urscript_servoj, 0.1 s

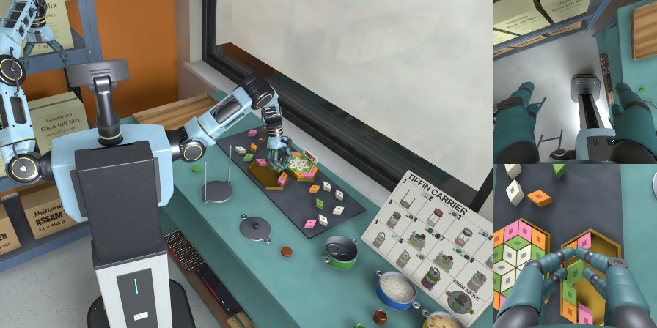R joints 0 130 -57 97 -60 61 52, 159 -643 72, -42 -11 -90, -24 97 0, 0, tips 19 -7 128, 19 7 128, -19 19 131, -19 -18 131. L joints 143 9 -134 42 -33 111 -67, 511 164 439, 0 0 -100, 0 -100 0, 112, tips 19 66 131, 19 -66 131, -19 -66 131, -19 66 131. Torso joints 633. Base. Camera -946 9 1083, 71 -32 -62, -35 -93 8
servoj([-0.0078, 2.2636, -0.9988, 1.6975, -1.0486, 1.0733, 0.8998]) # right
rq_move(255) # right
set_thumb([0.019, -0.007, 0.128]) # right
set_index([0.019, 0.007, 0.128]) # right
set_middle([-0.019, 0.019, 0.131]) # right
set_ring([-0.019, -0.018, 0.131]) # right
servoj([2.4991, 0.1537, -2.3460, 0.7380, -0.5828, 1.9411, -1.1721]) # left
rq_move(0) # left
set_thumb([0.019, 0.066, 0.131]) # left
set_index([0.019, -0.066, 0.131]) # left
set_middle([-0.019, -0.066, 0.131]) # left
set_ring([-0.019, 0.066, 0.131]) # left
set_torso([0.633])
set_base([0.000, 0.000, 0.0000])

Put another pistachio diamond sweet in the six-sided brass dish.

servoj([-0.0244, 2.2357, -0.9991, 1.6879, -1.0656, 1.0522, 0.9068]) # right
rq_move(240) # right
set_thumb([0.019, -0.011, 0.130]) # right
set_index([0.019, 0.013, 0.130]) # right
set_middle([-0.019, 0.015, 0.130]) # right
set_ring([-0.019, -0.014, 0.130]) # right
set_base([0.000, 0.000, -0.0001])
